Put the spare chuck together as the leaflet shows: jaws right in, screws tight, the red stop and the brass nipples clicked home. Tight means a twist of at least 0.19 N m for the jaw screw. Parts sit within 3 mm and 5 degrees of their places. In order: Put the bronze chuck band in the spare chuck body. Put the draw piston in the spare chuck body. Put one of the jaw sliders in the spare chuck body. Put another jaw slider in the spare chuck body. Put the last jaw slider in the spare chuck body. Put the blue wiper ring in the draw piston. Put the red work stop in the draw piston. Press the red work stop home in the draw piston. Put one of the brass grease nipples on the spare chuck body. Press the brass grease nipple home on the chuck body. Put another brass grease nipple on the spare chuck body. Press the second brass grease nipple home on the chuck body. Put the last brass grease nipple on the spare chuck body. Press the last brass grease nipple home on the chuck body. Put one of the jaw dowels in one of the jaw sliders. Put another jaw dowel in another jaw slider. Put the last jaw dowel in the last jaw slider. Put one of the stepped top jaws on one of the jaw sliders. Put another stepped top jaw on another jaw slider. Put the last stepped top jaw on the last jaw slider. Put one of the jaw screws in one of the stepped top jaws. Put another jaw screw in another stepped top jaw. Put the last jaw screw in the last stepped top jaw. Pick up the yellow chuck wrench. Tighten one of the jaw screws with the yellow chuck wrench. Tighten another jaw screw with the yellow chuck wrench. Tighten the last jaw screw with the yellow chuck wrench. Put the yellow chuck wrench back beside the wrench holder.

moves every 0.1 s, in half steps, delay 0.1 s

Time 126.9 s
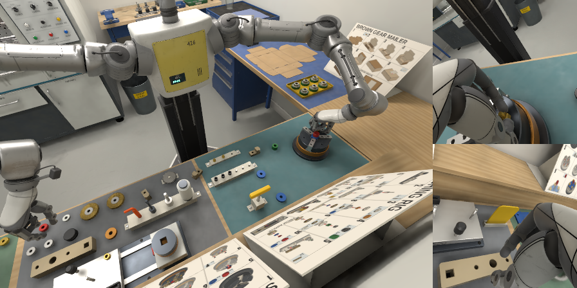C549 R366643299501600500471500404010t516533635i517571636m507547581r489543571e324552385 L604666405498600503589504454001t518461622i519435623m507452573r489455565e603584464

hold
Lt500498499i500502499
Lt500499500i500501500
Lt500501500i500499500
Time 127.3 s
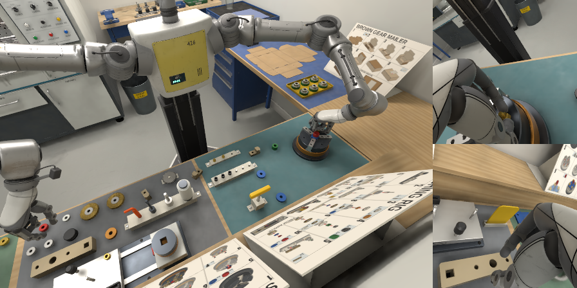C549 R366642299501600500471500404010t516533635i517571636m507547581r489543571e324552385 L604666405498600503589503454001t518462622i519435623m507452573r489455565e603584464

hold
Lt500501500i500499500
Lt500501500i500499500
Lt500503500i500497500
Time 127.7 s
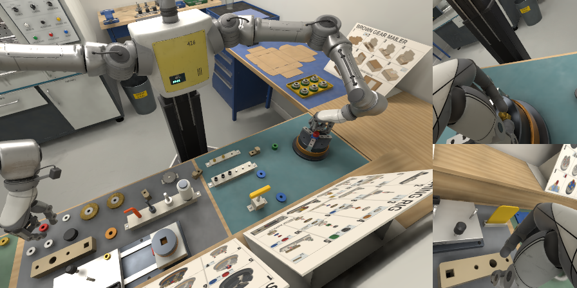C549 R366642299501600500471500404010t516533635i517571636m507547581r489543571e324552385 L604666405498600503589503454004t517463622i519434624m507452573r489455565e603584464

Li500498500
L501500502t500503500m500501503r500501503
Lm500501505r500501504
Lm500500505r500501504
